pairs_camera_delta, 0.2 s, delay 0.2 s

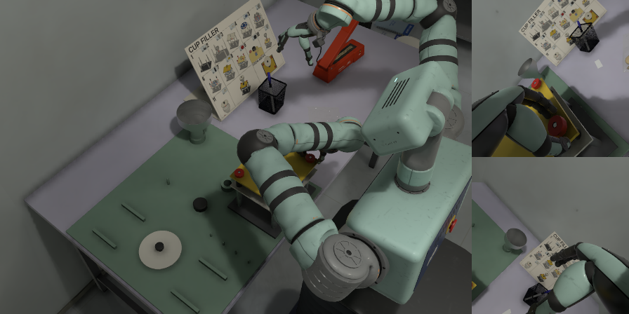R 161 -277 1254, 1 63 78, -78 -47 40, 81, tips 13 -10 103, 18 89 104, 3 90 105. L 221 -1 1353, 2 63 78, 79 47 -40, 39, tips 13 -13 104, 20 -65 105, 5 -65 105. Base. Camera 1993, -1 -63 -78

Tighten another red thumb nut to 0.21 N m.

R: position x=+0 y=+0 z=+0 | L: position x=+0 y=+2 z=+3 rotation rx=-0.2 ry=-0.2 rz=+0.2 grip=-6 thumb thumb_x=+0 thumb_y=-4 thumb_z=+0 index index_x=+0 index_y=+4 index_z=+0 middle middle_x=+0 middle_y=+3 middle_z=+0 | base forward=+0 left=+0 turn_left=+0.0
